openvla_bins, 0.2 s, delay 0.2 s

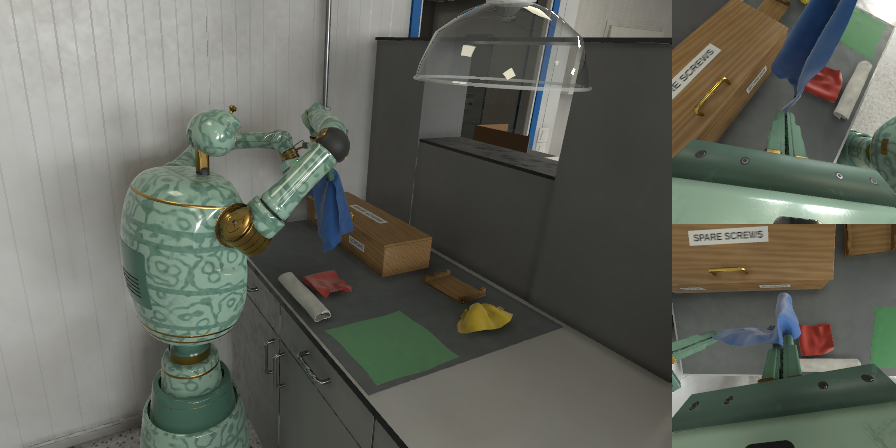R -21 -159 1586, 20 84 51, 65 27 -71, 2. L -102 -133 1741, 50 86 -8, -63 30 -71, 2. Base. Camera 1644, 5 -94 -34

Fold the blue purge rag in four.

129 131 130 123 109 121 0 127 123 132 136 131 137 1 128 128 128
